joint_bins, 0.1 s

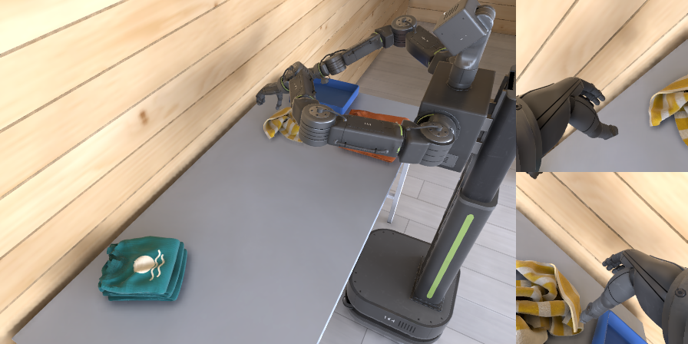R joints 102 47 -116 100 33 -38 83, 649 -178 147, 36 11 -93, 92 13 37, 81, tips 12 -11 103, 18 89 104, 4 90 105, -11 90 102, -24 88 85. L joints 97 23 -95 85 53 -68 70, 654 44 202, 17 0 -98, -98 3 -17, 50, tips 13 -8 105, 18 -70 105, 3 -71 105, -11 -71 102, -22 -70 93. Torso joints 668. Base. Camera 69 1104 981, 39 -62 -68, -87 -49 -5

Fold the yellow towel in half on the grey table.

128 128 128 128 128 128 128 255 128 128 128 128 128 128 128 128 128 128 128 128 128 128 128 128 128 128 128 128 128 128 160 128 128 128 128 128 128 128 128 128 128 128 128 128 128 128 128 127 119 127
